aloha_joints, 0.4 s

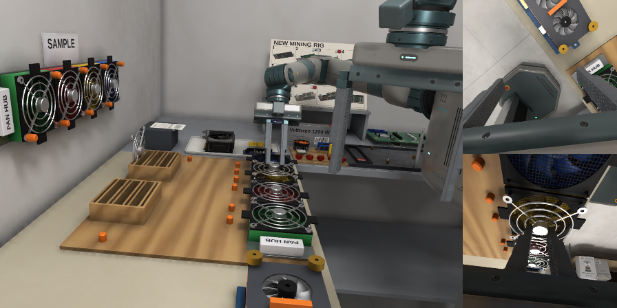R joints 94 60 -95 126 -71 55 -30, 481 -151 78, 0 59 -80, -100 0 0, 26. L joints 137 65 -105 134 -57 97 -51, 369 317 225, 0 0 -100, 87 -49 0, 128. Torso joints 547. Base. Camera 555 778 385, 5 -95 -30, -100 -7 6
[2.391, 1.142, -1.837, 2.346, -0.998, 1.687, -0.895, 1.00, 1.649, 1.056, -1.654, 2.199, -1.242, 0.967, -0.532, 0.21, 0.547, 0.000, 0.000, 0.000]

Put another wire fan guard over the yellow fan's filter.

[2.391, 1.142, -1.837, 2.346, -0.998, 1.687, -0.895, 1.00, 1.627, 1.053, -1.666, 2.202, -1.278, 0.953, -0.526, 0.00, 0.547, 0.000, 0.000, 0.000]
